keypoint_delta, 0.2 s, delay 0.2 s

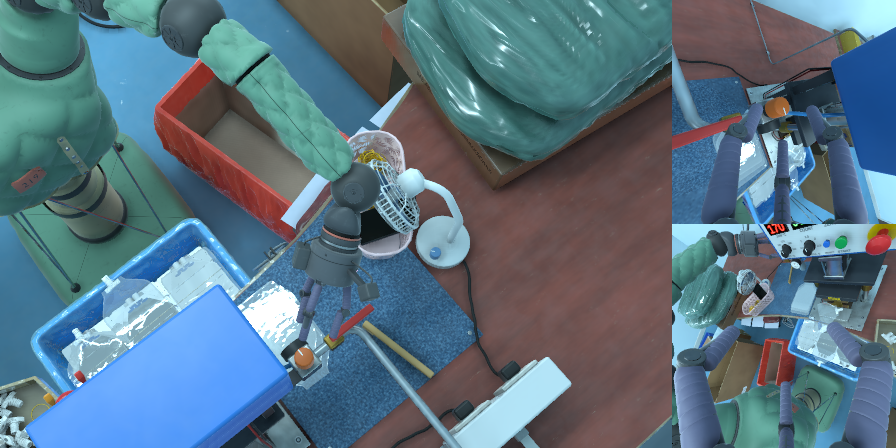R -513 1036 336, 79 61 1, -7 10 -99, 102. L -34 1230 253, -27 57 -77, -38 -80 -46, 58. Camera 2283, 0 94 33, 100 0 0

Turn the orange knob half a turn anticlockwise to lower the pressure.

R500500500500499504499500495 L489540449477500512485500505
